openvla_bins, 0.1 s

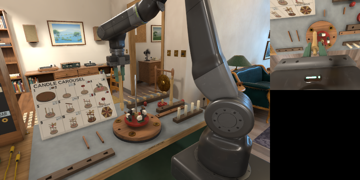R -79 -59 752, 5 95 31, 85 -20 49, 23. Base. Camera 1319, -4 -95 -31

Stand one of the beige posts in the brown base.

125 137 113 128 128 128 0 128 128 128
